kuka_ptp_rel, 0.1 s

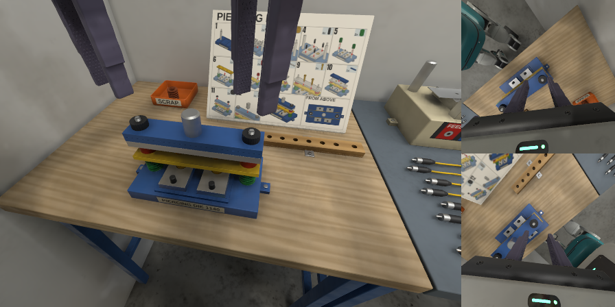R joints 150 13 -118 84 -33 91 122, 388 -49 241, 0 0 -100, -91 -42 0, 50. L joints 123 30 -86 82 -63 113 -164, 438 153 241, 0 0 -100, 69 73 0, 51. Torso joints 254. Base. Head -3 45. Camera 151 -5 366, 71 -4 -70, -6 -100 0

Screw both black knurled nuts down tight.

END
